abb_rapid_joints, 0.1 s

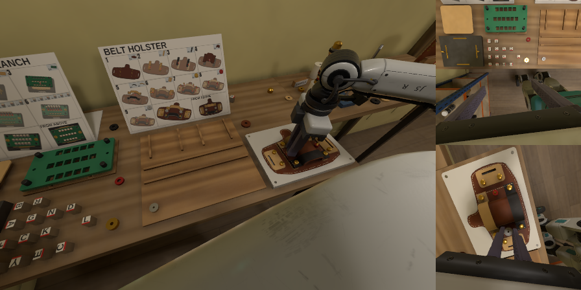R joints 27 90 -32 128 -93 86 162, 319 -381 55, 0 0 -100, -83 56 0, 22. L joints 142 68 -100 117 127 -114 56, 300 310 314, 0 0 -100, 0 -100 0, 128. Torso joints 369. Base. Head -25 52. Camera 138 -32 473, 56 -26 -79, -43 -90 0
T_ROB_R: MoveAbsJ [27.3,89.7,-31.9,128.1,-93.1,86.4,162.3], vmax, fine, tool0;
T_ROB_R: g_MoveTo 22.1;
T_ROB_L: MoveAbsJ [142.3,68.3,-100.3,117.4,126.5,-114.2,55.6], vmax, fine, tool0;
T_ROB_L: g_MoveTo 128.0;
Set_torso [369.4];
Set_base [0.0,0.0,0.0];
Set_head [-25.4,51.9];

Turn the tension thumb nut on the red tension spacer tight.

T_ROB_R: MoveAbsJ [27.3,89.5,-31.9,127.8,-93.1,86.6,161.9], vmax, fine, tool0;
T_ROB_R: g_MoveTo 0.0;
T_ROB_L: MoveAbsJ [142.3,68.2,-100.3,117.4,126.5,-114.2,55.6], vmax, fine, tool0;
Set_base [0.1,0.0,0.0];
Set_head [-25.2,51.8];
